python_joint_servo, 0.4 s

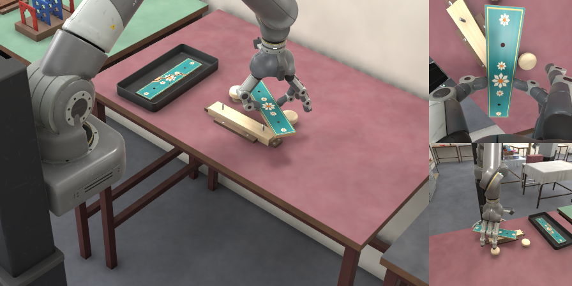R joints -7 47 -16 91 3 50 -1, 662 -53 894, 1 -1 -100, 88 -48 1, 46, tips 0 -36 158, 30 98 174, 0 34 161, -30 98 174. Torso joints 809. Base. Camera -556 -960 1988, 58 52 -63, 69 -73 3
arm.servo_j([-0.114, 0.827, -0.277, 1.591, 0.054, 0.880, -0.015])
arm.gripper.move(0.046)
arm.move_thumb(0.000, -0.036, 0.158)
arm.move_index(0.030, 0.098, 0.174)
arm.move_middle(0.000, 0.034, 0.161)
arm.move_ring(-0.030, 0.098, 0.174)
torso.move(0.809)
base.move(0.000, 0.000, 0.000)

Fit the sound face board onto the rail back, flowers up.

arm.servo_j([-0.123, 0.828, -0.133, 1.649, -0.048, 0.784, -0.324])
arm.gripper.move(0.031)
arm.move_thumb(0.000, -0.022, 0.152)
arm.move_index(0.030, 0.096, 0.176)
arm.move_middle(0.000, 0.012, 0.151)
arm.move_ring(-0.030, 0.095, 0.176)
